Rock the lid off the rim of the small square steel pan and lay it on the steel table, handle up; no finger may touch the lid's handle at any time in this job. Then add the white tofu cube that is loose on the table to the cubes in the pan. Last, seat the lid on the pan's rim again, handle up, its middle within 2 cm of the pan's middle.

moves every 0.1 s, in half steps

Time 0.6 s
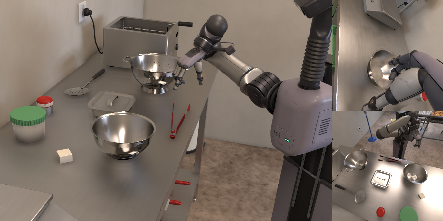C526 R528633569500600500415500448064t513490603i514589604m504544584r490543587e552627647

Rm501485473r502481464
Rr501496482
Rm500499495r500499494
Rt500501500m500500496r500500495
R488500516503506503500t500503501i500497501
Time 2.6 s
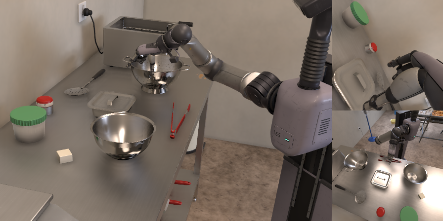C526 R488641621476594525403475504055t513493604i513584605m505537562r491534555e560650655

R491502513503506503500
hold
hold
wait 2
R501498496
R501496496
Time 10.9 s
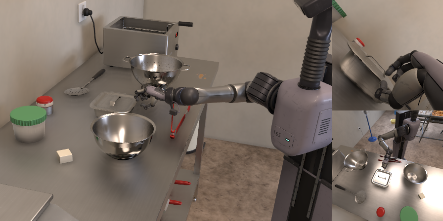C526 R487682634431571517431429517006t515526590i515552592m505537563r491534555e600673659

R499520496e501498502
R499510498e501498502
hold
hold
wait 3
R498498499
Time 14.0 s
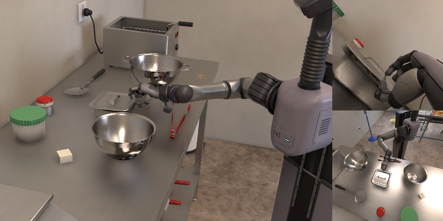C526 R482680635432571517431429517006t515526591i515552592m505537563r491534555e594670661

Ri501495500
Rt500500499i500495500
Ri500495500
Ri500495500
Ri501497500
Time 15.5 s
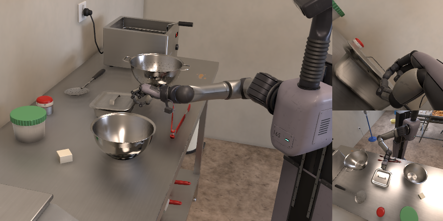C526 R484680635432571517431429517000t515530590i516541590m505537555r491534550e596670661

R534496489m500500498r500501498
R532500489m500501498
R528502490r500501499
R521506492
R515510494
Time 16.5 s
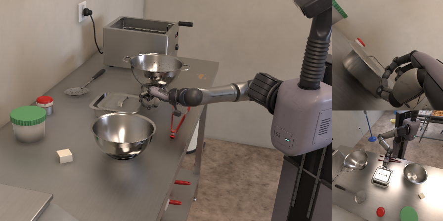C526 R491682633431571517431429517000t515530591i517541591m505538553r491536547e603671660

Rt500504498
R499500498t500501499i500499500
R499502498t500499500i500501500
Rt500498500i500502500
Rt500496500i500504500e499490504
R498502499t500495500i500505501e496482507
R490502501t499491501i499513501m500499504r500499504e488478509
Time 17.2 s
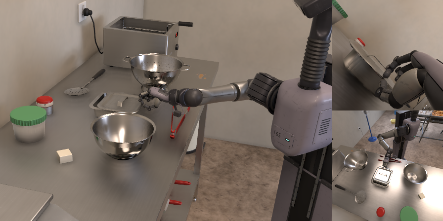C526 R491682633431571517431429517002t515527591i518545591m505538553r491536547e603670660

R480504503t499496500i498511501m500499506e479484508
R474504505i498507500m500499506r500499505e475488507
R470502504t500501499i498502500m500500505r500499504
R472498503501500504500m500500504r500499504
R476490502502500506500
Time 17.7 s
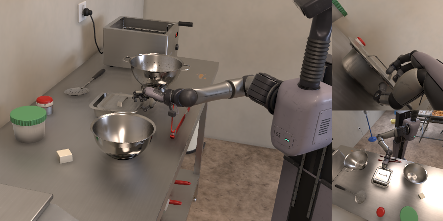C526 R486683634431571517431429517011t514523591i515556591m505536560r491534553e597668661

R486478502503500512500
R494464500505500517500
R498456499506500523500
R499452498507500525500
R498452499507500527500
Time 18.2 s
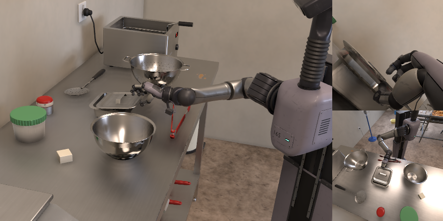C526 R483676635423560519441420514011t514523591i515556591m505536562r491533555e597670661

R498456499507500525500
R497470497505500517500
R499484498
hold
R499496498501500502500i500496500
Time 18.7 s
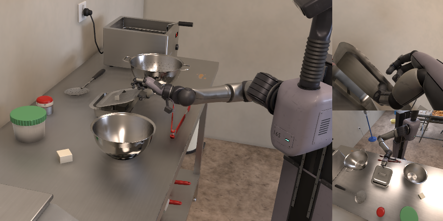C526 R483670635416550521451414512011t514523591i515556591m505536562r491533555e597673659

R499498498i500495500
Ri500495500
Ri501495500
Ri501495500
Ri501495500
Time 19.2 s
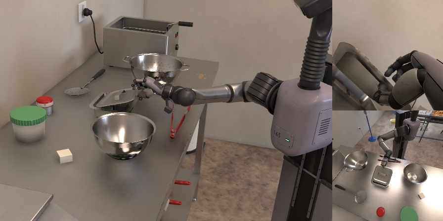C526 R483670635416550521452413512007t514523591i516549592m505536562r491533555e597673659

Ri500495500
Ri500495500
Rt500505498i500497498
Rt501511495i502493494m500500498r500500498
Rt502516493i503489491m500500497
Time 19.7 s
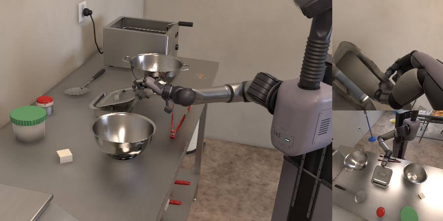C526 R483670635416550521452413512000t515526589i516542590m505536562r491533555e597673659

Rt502515493i503490492r500500497
Rt502517492i503487491m500500497
Rt502517491i503486491r500500498
Rt502518490i503485490m500500497r500500498
Rr500500498
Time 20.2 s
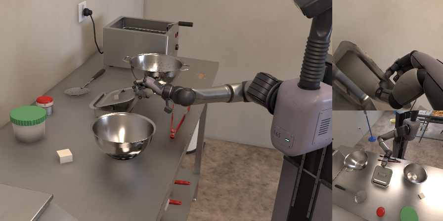C526 R483670635416550521451413512000t515527591i516541591m505537557r492533551e597673659

Rm500500497r500500498
hold
R501496498t502519488i503486488m500500498r500501498
R503482497500500506500e503510495
R505468497499502511500e502514493
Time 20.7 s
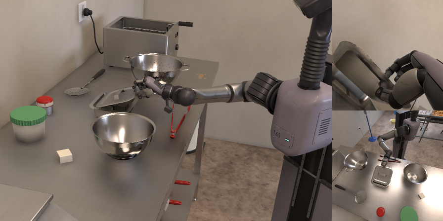C526 R483669635416549521452413512000t515527591i516541591m505537554r491534548e598673659

R505456497498502515500m500501499r500501499
R505452497498502517500
R505452497498502517500
R507456496500502515500
R505468497501502510500
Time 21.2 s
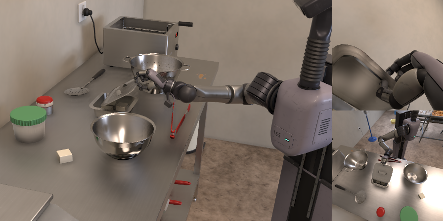C526 R484659635411540522462408514000t514528591i516542592m505538553r491535547e597676658

R503482497
hold
R499496496501500502500i504484486r500501499
hold
hold
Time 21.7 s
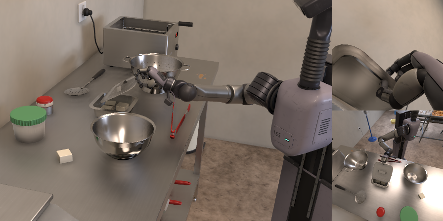C526 R484657635410538522465407514000t514528591i516542592m505538553r491536547e597676658

R540496518500496506500e556492501
R578494535501492510500e605476499
R596494542501492510500e627452501
R590496534500494508500e605400513
R575502525500494506500e570344523
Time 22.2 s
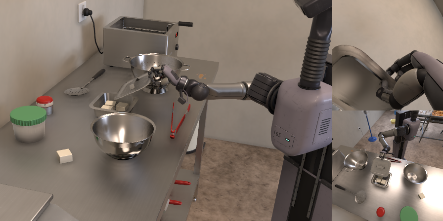C526 R496657640408533519469406513000t514528591i516542592m505538553r491536547e615668659

R568504521500494506500t504517490i504484485
R569504517498492507500e508278506
R573504516498494507500e468272488
R574508513497492505500e434280472
R583512517497494505500e416316456
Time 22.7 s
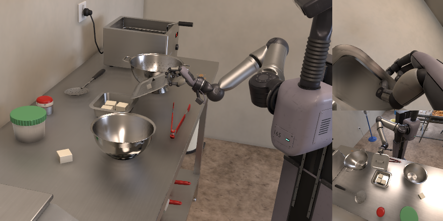C526 R514658646406530514472405513000t514528591i516542592m505538553r491536547e617623659

R595512522497494505500e414360451
R608512531495496505500e426400456
R616510537495498505500e446438467
R616510547495502503500e465464478
R615508556495506503500e482482488
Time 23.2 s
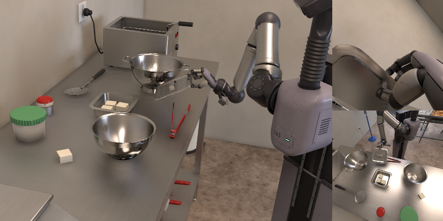C526 R536661653405528510474405515000t514528591i516542592m505538553r491536547e603601650

R607506568494510502500e498494494
R600508579496512501500
R587512591498512501500
R573520601501512502500
R550530609504512501500
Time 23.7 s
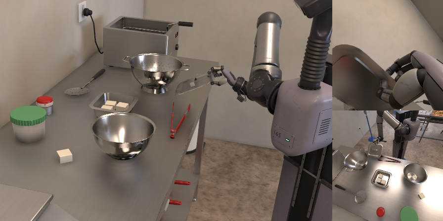C526 R557663670405528516475405520000t514528591i516542592m505538553r491536547e605602650

R531542614507512502500
R510550607511508501500
R498554594511506501500
R494550564511504501500
R498544532
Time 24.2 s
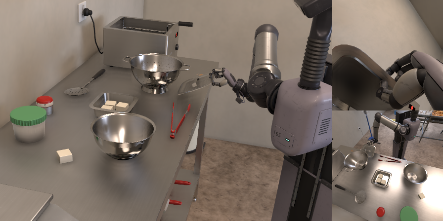C526 R560674692406526521477404515000t514528591i516542592m505538553r491536547e606616659

R506542509507502502500e513548517
R512542497507500504500e521552515
R515548494510500508500
R515552494511500510500
R512552493511500511500
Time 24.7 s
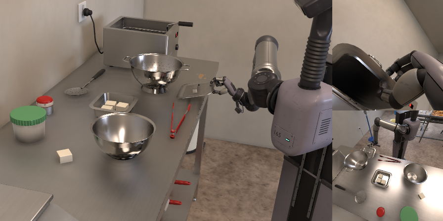C526 R562684693405521523481402509000t514528591i516542592m505538553r491536547e609628662

R511548493511498511500e523572508
R507542494508498508500e528562503
R503534495505498505500e527548499
R501522496
hold
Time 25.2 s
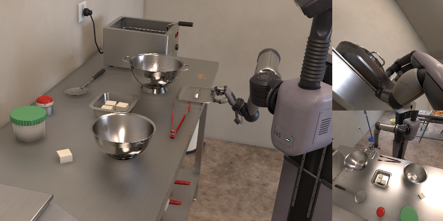C526 R564692693404514523487401504000t515527591i516541591m505538553r491536547e613640663

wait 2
Rt502516492i503487489
Rt501507497i501494496
Rt500499500i500501500
Rt500498500i500502501
Rt500496500i499503501
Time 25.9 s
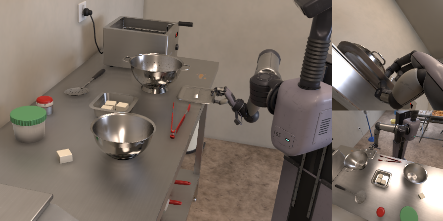C526 R564693693404514523487401503002t515526591i517542592m505538553r491536547e613640663

Rt500496500i499505501
Rt499491500i498514500m500499503r500499503
Ri498515499m500500505r500499504
Rt500498499m500500505r500500505
Rt500502499i499505500m500500505r500499505
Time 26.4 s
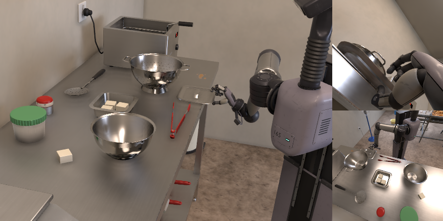C526 R564693693404514523487401503017t514518591i514558591m505537558r491535551e613640663

Rm500499504r500499504
Rr500499503
R501498498m500500502
R515498494
R533498491
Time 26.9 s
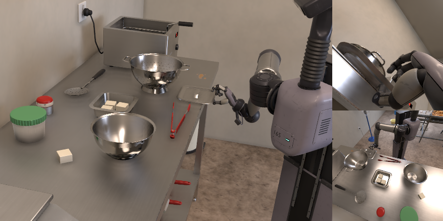C526 R564693692404514523487401503015t514520590i514559592m505537562r492534555e614640663

R542492489
R542482487502498499500
R518454491504492501500e507462494
R489422497507486502500t500497500i500502500e494440493
R458398499509480504500t498489501i499511500e477420492
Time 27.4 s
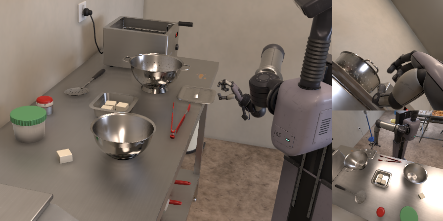C526 R569684691403513519487401500018t514518590i514560592m505537562r492534555e616634662

R439388496509478502500t499486507i499518509e466412488
R420394486506474500500t499484512i499522513
R404406476506472498500t499480511i500519509
R391426463503472495500t502483506
R382444453500474494500t500491501i500504500
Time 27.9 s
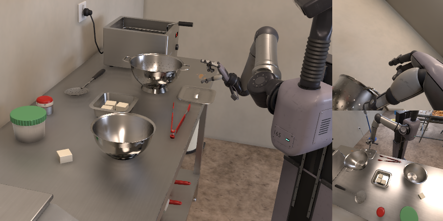C526 R550664687401514500486401493059t514491604i513588604m505537562r492534555e606617659

R377460444498476492500t500496499i500501500
R374472441497476490500
R375482436497478488500
R378492431496480486500
R380500425496482486500
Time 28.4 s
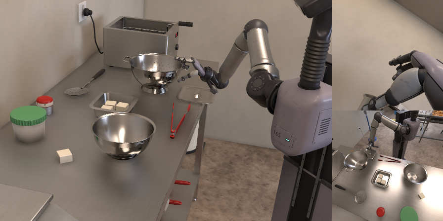C526 R523659673404522483479402493061t513489603i513589604m505537562r492534555e595610656

R383506420496484486500
R385508417496484486500
R386508415496486486500
R387508412498486486500
R391508409499488488500
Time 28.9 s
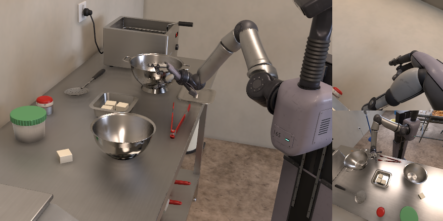C526 R498662654410531471470405493061t513489603i513589604m505537562r492534555e586611656

R392506407499488488500
R394504406497490488500
R394502406497492488500e449534501
R392500407494494487500e446540500
R391498409494496487500e442550499
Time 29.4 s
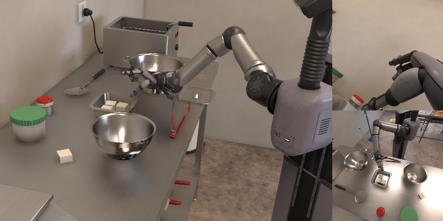C526 R474663634415538463462408493061t513489603i513589604m505537562r492534555e575618657

R387498412490498486500e442562499
R385500419488500485500e439572496
R380502425485502481500
R379510429485504475500
R382516430487504468500
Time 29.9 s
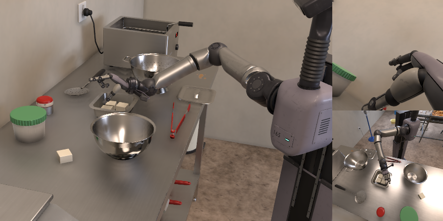C526 R449665617421546459449414502061t513489603i513589604m505537562r492534555e561634655

R398520428495500464500
R418518425504492460500
R446512430509488464500
R470506442513486472500
R485502450513486478500e467500471
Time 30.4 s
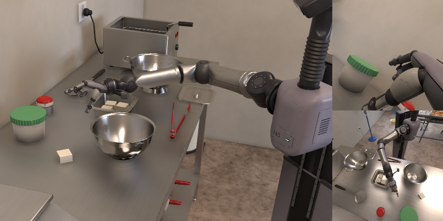C526 R435669602439566456429430495061t513489603i513589604m505537562r492534555e549651647

R489502453515486479500e468482473
R491500444521484478500e464472466
R491502434526482474500
R489504422529482469500
R488510410530482467500
